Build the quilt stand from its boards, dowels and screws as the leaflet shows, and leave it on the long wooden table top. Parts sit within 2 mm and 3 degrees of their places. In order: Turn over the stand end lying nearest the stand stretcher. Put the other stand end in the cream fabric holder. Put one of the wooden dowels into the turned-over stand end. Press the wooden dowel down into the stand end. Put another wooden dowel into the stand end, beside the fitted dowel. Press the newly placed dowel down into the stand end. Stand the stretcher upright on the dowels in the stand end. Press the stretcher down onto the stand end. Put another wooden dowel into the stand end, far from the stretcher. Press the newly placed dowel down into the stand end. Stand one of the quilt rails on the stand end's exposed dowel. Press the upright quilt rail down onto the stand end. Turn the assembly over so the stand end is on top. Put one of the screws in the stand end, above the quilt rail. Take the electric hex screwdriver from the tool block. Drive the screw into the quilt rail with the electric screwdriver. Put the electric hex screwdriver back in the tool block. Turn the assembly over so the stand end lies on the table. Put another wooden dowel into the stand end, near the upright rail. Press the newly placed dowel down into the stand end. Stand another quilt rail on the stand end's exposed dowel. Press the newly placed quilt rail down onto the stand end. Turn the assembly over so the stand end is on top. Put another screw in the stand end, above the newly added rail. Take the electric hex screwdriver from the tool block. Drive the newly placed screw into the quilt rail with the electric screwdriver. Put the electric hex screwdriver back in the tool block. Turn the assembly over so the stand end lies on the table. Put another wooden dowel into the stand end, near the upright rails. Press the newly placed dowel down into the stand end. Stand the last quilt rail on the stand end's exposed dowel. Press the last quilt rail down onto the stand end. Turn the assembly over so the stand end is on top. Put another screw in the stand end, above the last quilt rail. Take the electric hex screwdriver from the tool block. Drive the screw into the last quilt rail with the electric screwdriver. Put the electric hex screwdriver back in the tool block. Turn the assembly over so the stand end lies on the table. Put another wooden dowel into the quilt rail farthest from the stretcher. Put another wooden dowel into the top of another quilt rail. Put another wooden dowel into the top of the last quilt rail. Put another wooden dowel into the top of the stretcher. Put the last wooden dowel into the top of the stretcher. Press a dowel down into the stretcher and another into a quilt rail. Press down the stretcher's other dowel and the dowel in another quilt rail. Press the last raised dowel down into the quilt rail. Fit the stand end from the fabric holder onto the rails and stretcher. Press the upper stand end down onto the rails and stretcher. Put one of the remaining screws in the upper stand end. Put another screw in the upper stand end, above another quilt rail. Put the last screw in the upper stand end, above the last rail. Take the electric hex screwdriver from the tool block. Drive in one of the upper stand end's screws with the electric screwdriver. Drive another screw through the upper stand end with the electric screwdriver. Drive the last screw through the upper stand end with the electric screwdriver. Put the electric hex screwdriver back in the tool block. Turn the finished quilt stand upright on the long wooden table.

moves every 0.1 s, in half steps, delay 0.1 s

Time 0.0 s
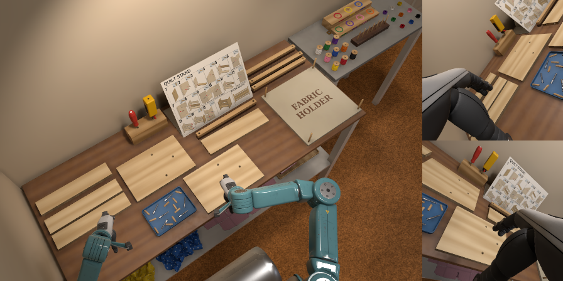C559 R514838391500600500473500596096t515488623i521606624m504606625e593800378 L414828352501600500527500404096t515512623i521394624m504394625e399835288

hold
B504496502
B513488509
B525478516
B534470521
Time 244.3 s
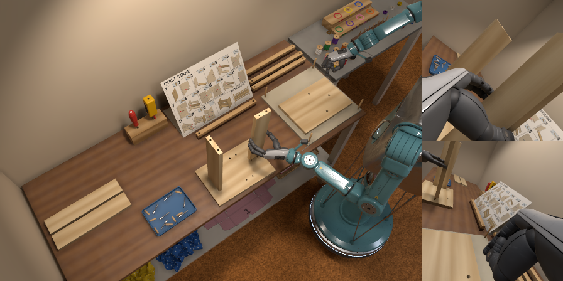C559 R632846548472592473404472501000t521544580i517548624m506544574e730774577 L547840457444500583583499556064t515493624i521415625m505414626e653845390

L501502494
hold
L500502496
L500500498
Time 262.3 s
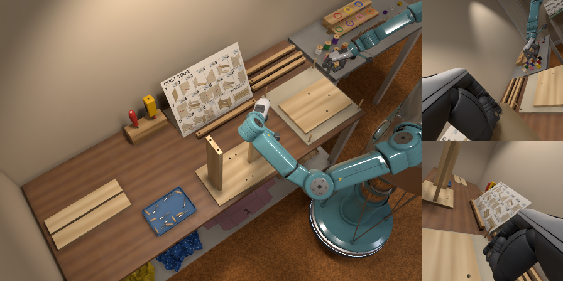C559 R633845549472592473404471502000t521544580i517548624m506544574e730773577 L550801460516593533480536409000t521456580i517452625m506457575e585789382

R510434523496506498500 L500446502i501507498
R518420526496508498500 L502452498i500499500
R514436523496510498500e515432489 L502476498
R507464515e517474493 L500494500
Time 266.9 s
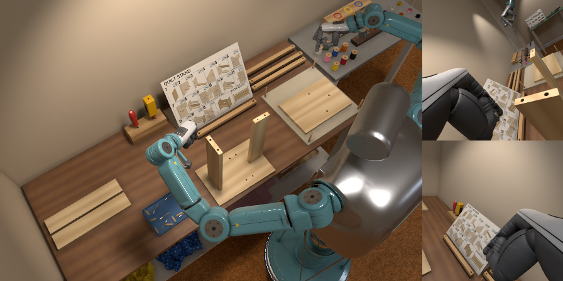C559 R598776516463589473415480549000t521544580i517548624m506544574e702758493 L480793428522593530461536416000t521457580i518456623m506457575e497786345

B508561481
B508557483
B507552484
B506546486
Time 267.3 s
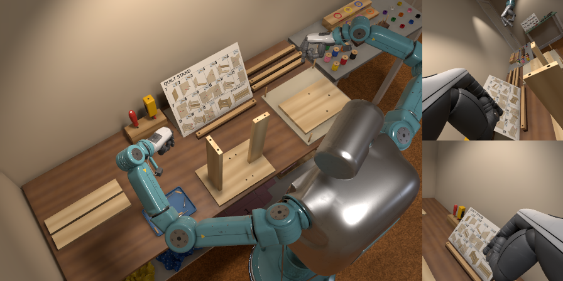C559 R584776503462589475418480553000t521544580i517548624m506544574e686758475 L460793422524593528456536418000t521457580i518456623m506457575e474786338

B505540487
B504534489
B503527492
B502519494
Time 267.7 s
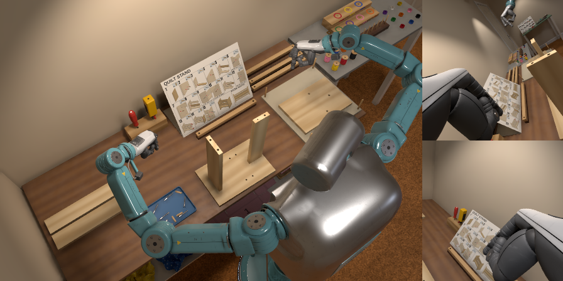C559 R575776496461589476420480556000t521544580i517548624m506544574e676758464 L449793419525593528454537419000t521457580i518456623m506457575e459786335

B501512496
hold
hold
hold
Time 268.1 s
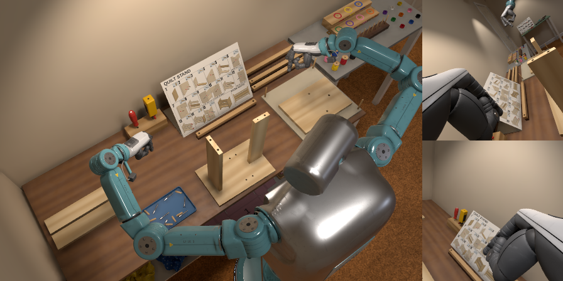C559 R573776495461589476420480557000t521544580i517548624m506544574e675758462 L447793418525593527453536420000t521457580i518456623m506457575e457786334

hold
hold
hold
R500510500e497522506 L500510500e498506498
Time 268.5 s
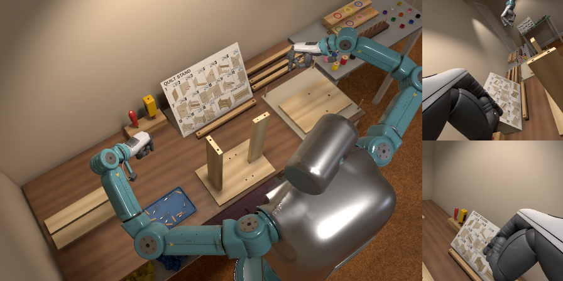C559 R573776495461589476420480557000t521544580i517548624m506544574e675758462 L447793418525593527453536420000t521457580i518456623m506457575e457786334

R500524502e495548510 L500524502e496518496
R500542502e495568512 L500540502e494532496
R498552502e495574512 L498552502e495540494
R500554502e497570510 L500556500e495542492
